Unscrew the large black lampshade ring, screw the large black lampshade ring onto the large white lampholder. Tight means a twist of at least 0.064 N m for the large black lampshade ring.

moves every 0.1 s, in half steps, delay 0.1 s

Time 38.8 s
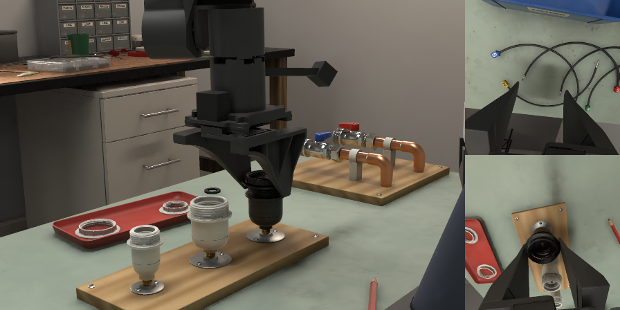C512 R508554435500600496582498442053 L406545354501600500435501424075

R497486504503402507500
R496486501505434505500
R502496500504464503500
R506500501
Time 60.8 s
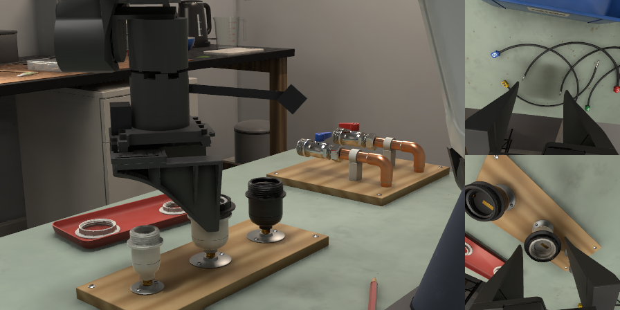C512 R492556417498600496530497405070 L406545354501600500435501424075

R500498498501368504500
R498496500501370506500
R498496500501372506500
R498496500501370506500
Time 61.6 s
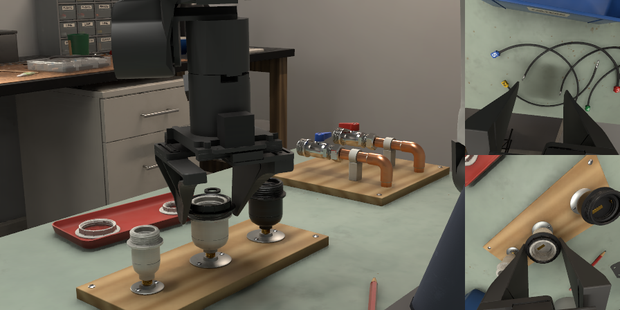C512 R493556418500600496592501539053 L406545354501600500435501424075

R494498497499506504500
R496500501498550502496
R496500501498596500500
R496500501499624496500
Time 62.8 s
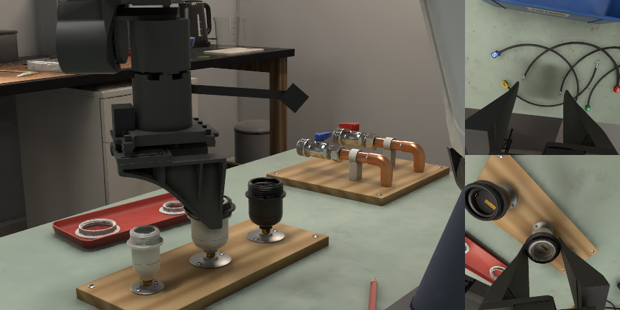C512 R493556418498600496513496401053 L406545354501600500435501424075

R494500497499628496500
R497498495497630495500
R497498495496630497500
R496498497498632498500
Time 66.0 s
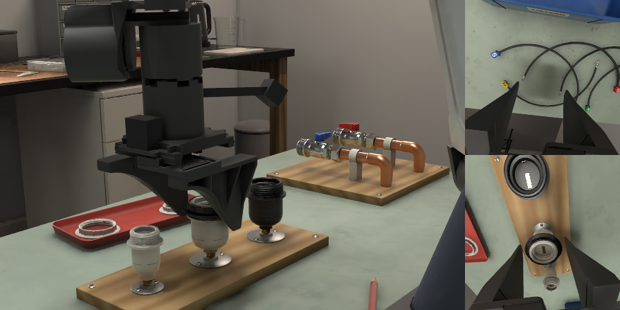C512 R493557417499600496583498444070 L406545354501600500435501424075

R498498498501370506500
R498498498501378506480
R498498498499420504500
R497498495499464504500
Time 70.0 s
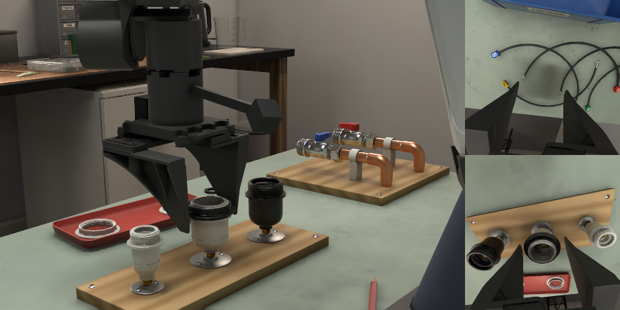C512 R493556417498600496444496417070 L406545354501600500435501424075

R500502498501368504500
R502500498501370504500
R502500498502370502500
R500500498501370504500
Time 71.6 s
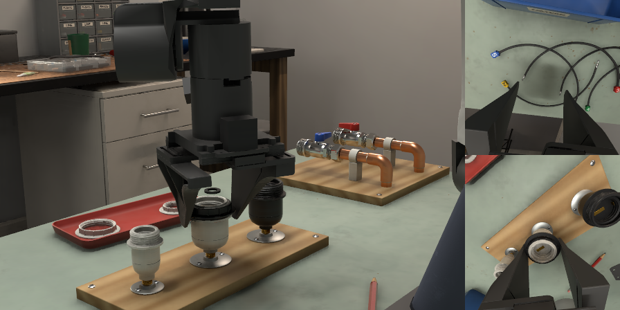C512 R493557417500600496595501531053 L406545354501600500435501424075

R496500501500628498500
R496500499501632496500
R496500497498630498500
R494498497498630498500
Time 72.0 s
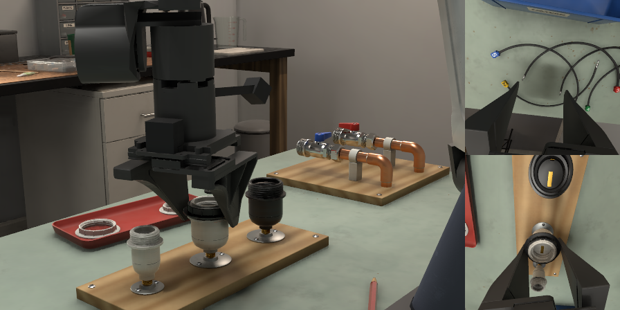C512 R493557418500600497585498447053 L406545354501600500435501424075

R496498497499630496500
R494498497498628498500
R494498497498630498500
R497498495497628495500
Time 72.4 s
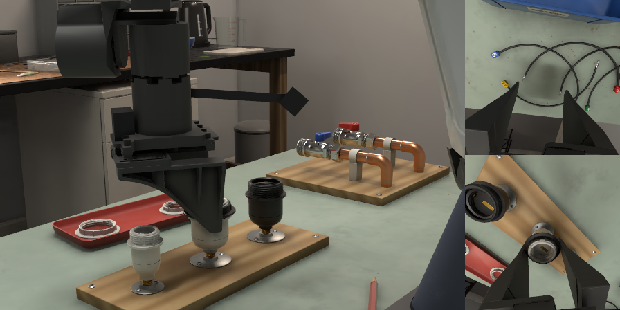C512 R493557418499600497512497401053 L406545354501600500435501424075

R497498495499632496500
R495498495499632496500
R497498495496630497500
R497500495496630497500
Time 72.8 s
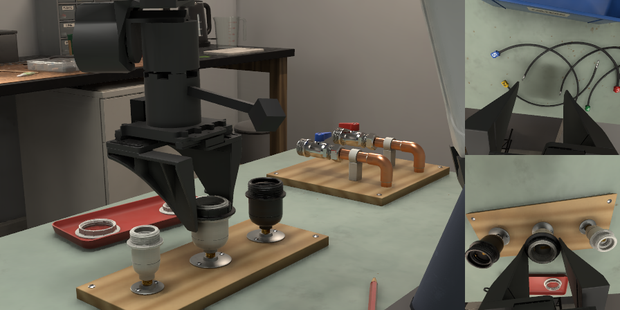C512 R493556418499600497430497428053 L406545354501600500435501424075

R497500495496628497500
R496500497496630497500
R496500497496624497500
R496500497496598497500
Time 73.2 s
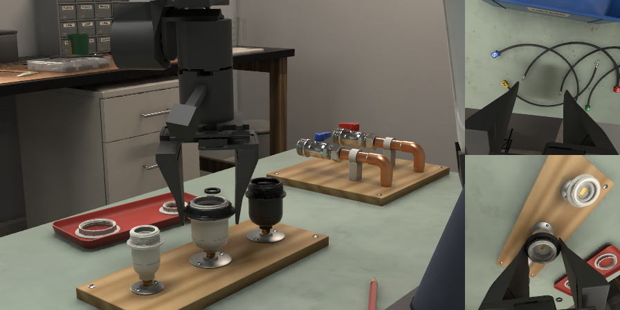C512 R492556418499600497401499511053 L406545354501600500435501424075

R496500499498568500500
R496498499498538502500
hold
hold
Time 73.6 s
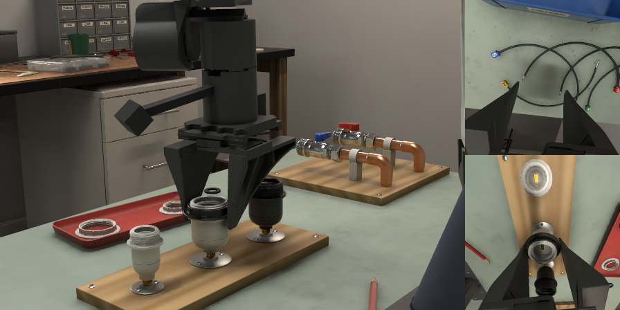C512 R493556418499600497419502558053 L406545354501600500435501424075

R494500497501476504517
R494500497501448504500
R496500499501414504500
R496502497501388504500
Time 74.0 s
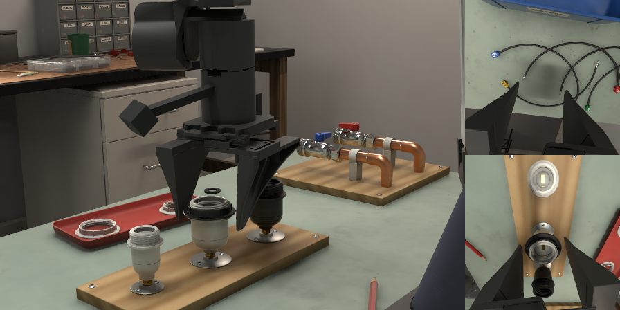C512 R493556418499600497411500546070 L406545354501600500435501424075

R498502498501376504500
R500502502501370504500
R502500500501368504500
R502502498501370504500
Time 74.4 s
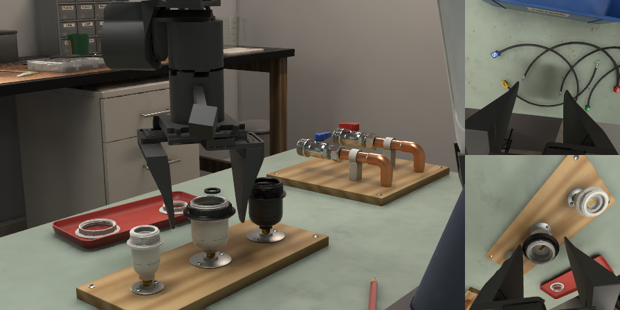C512 R492557417498600497406497467070 L406545354501600500435501424075

R502502498501370504500
R502502500502370502500
R502502500502370502500
R500502498502370502500
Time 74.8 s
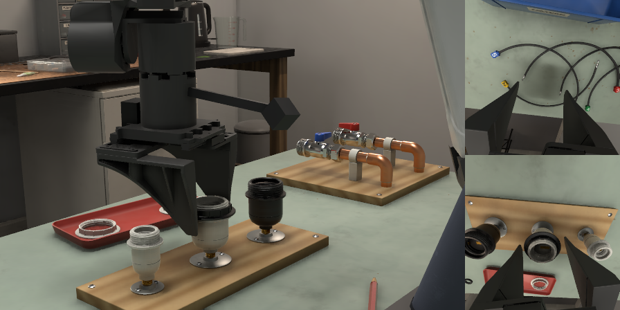C512 R493557417498600497468496405070 L406545354501600500435501424075

R500500498502372502500
R504500499502372502500
R506500499501370504500
R504498499501376504480
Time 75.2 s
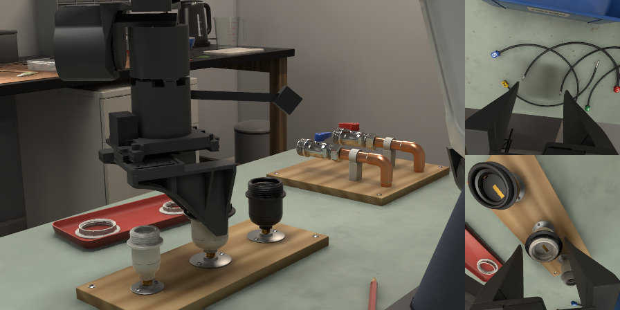C512 R492557417499600496553498415070 L406545354501600500435501424075

R498496498499420504500
R498498498500466502500
hold
R496498499500506502500
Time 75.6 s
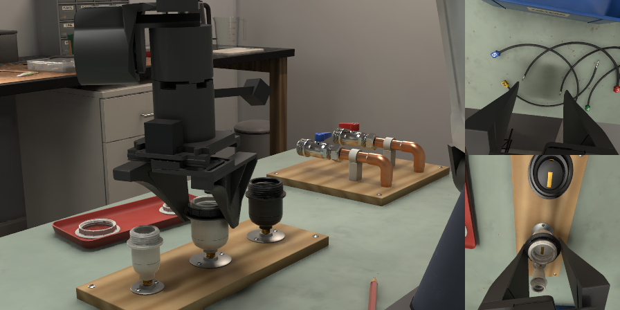C512 R493557417500600496591498458053 L406545354501600500435501424075

R496498499500548500496
R494498497500594500500
R495498495498622500500
R495498495498630498500
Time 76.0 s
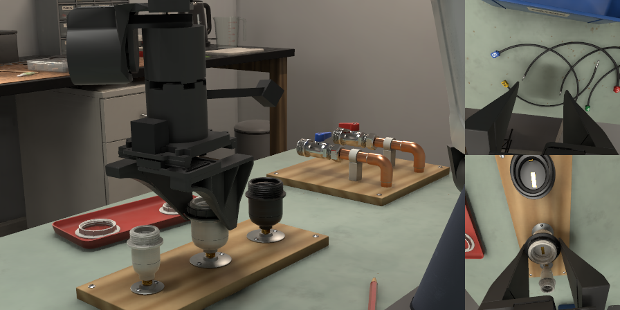C512 R493557418500600497574498433053 L406545354501600500435501424075

R494498497498630498500
R492498497498630498500
R495498495498632498500
R494498497498630498500
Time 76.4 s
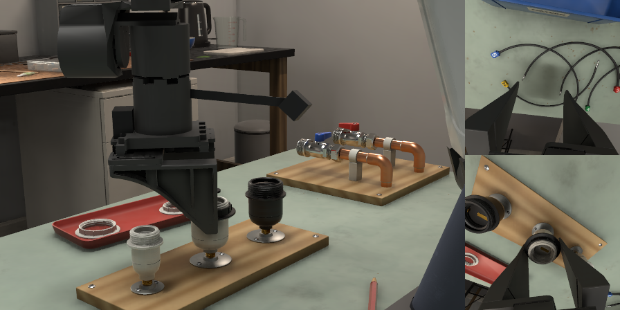C512 R493557418499600497505497400053 L406545354501600500435501424075

R494498497496628497500
R495498495496628497500
R496498497498630498500
R496498497498630498500
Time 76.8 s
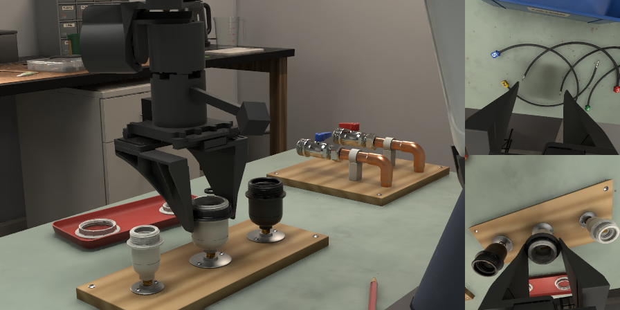C512 R493557417499600497418497443053 L406545354501600500435501424075

R494498497496630497500
R496496497496626497500
R496498497496604497500
R496498499498582500505
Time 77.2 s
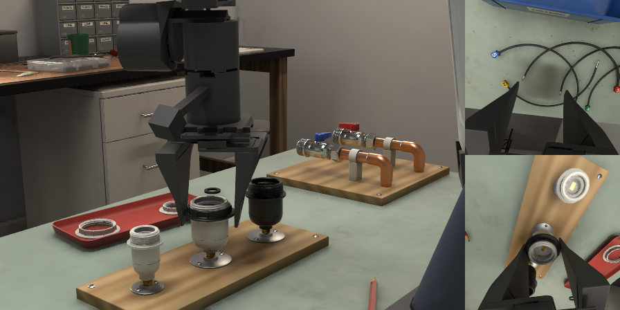C512 R492557417499600497403500525053 L406545354501600500435501424075

R497498504498550500500
R498498502500524500500
hold
hold
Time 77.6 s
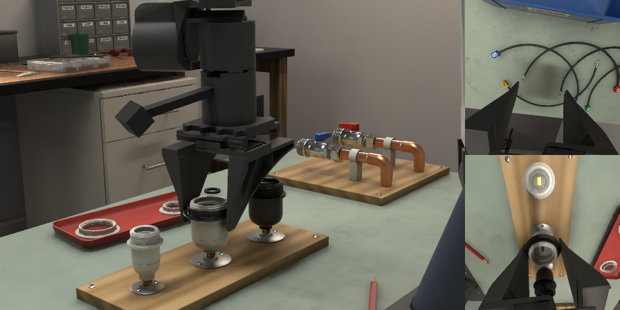C512 R492557417499600497416501555053 L406545354501600500435501424075

hold
R498498502
hold
hold
R498498500498512500522
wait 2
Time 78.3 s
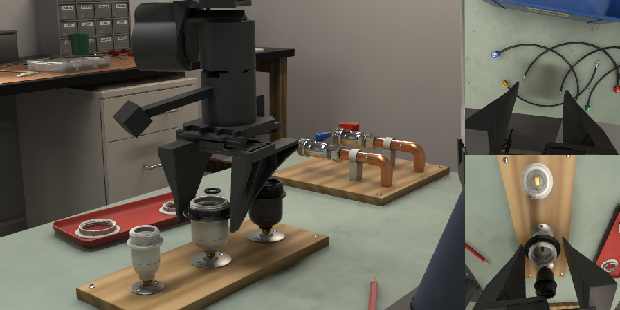C512 R492557417499600497418501557073 L406545354501600500435501424075

R500498500500504502500
R500492500
R500480500
R500462500
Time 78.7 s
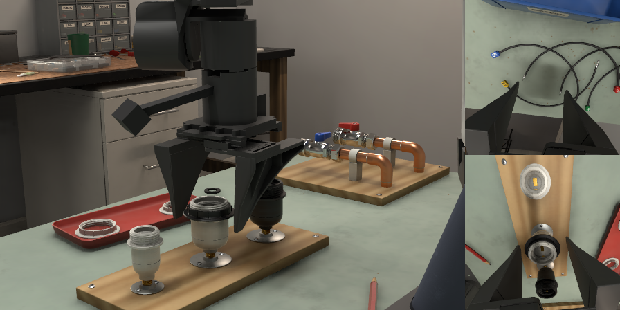C512 R492556417498600497419501558075 L406545354501600500435501424075

R498442500
R498428500
R498420502
R498428500
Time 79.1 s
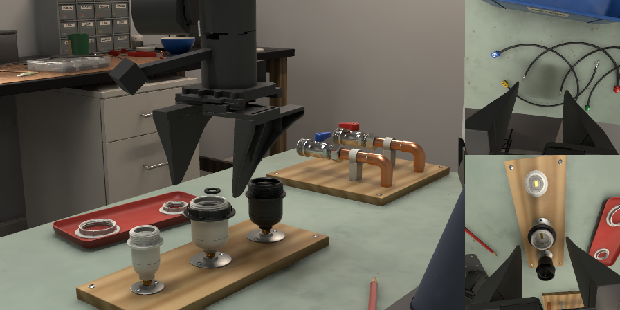C512 R492545417498600497419500558075 L406545354501600500435501424075

R500444498
R502466500
R500482500
hold
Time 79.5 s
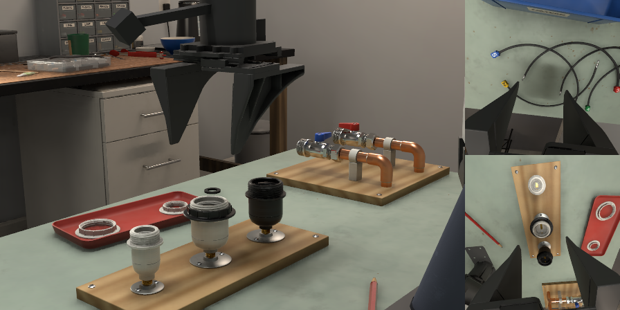C512 R492536418498600497419500559075 L406545354501600500435501424075

hold
R500496498
hold
hold
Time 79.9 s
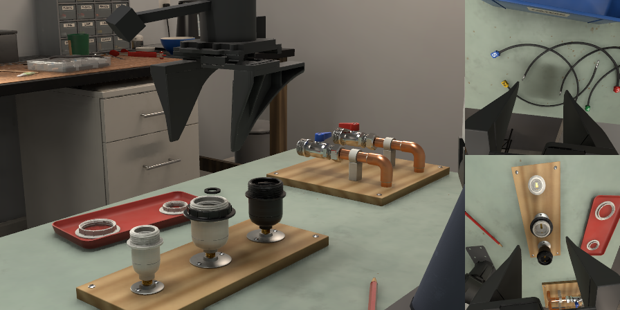C512 R492536417498600497419500559075 L406545354501600500435501424075

hold
hold
hold
hold
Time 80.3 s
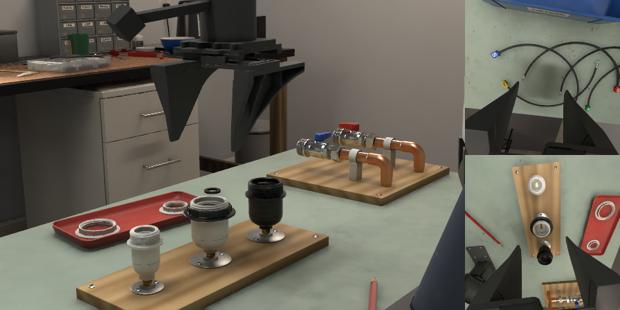C512 R492536418498600497419500559075 L406545354501600500435501424075

done
